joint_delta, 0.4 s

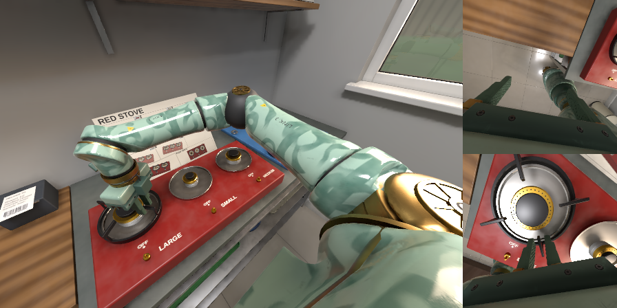R joints 102 15 -99 91 -116 99 2, 474 -24 128, 0 0 -100, 68 -73 0, 20. L joints 158 73 -130 122 154 -121 86, 357 354 283, 0 0 -100, 0 -100 0, 110. Torso joints 333. Base. Head -41 40. Camera 132 -55 519, 58 -50 -64, -65 -76 0

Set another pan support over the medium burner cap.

R513504505505507509496500 B500500500
